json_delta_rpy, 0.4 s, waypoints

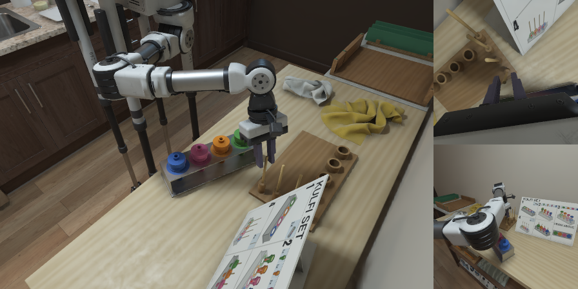R 749 -185 1005, 26 -12 -96, -40 -91 0, 24. Base. Camera 970 -626 1553, -46 53 -71, 76 65 -2

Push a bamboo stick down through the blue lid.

{"arm": {"position": {"x": 0.4, "y": 0.3, "z": -0.1}, "grip": 0.00}, "base": {"forward": -0.1, "left": 0.1, "turn_left": 0.0}}
